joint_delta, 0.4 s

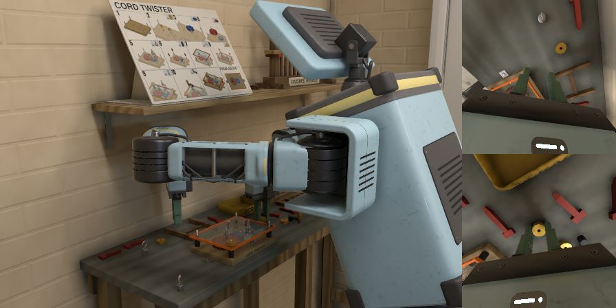R joints 106 37 -100 103 -99 78 -98, 480 -169 16, 0 0 -100, -26 -96 0, 24. L joints 113 31 -96 88 91 -85 107, 546 157 94, -1 0 -100, 77 -64 -1, 36. Torso joints 438. Base. Camera -363 1039 540, 61 -76 -21, -78 -63 -1

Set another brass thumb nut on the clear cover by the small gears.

R499500500500500499500476 L470431504316489518411500 B500500500
